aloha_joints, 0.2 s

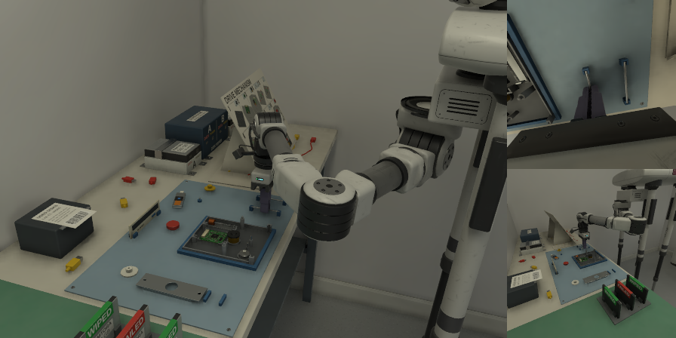R joints -77 88 86 132 89 94 117, 590 65 19, 0 -1 -100, 14 -99 1, 3. Torso joints 600. Base. Camera 192 977 584, 39 -82 -42, -90 -44 3
[-1.338, 1.539, 1.509, 2.305, 1.548, 1.634, 2.038, 0.02, 0.600, 0.000, 0.000, 0.000]

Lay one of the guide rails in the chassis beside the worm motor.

[-1.337, 1.550, 1.486, 2.304, 1.525, 1.644, 2.037, 0.00, 0.600, 0.000, 0.000, 0.000]
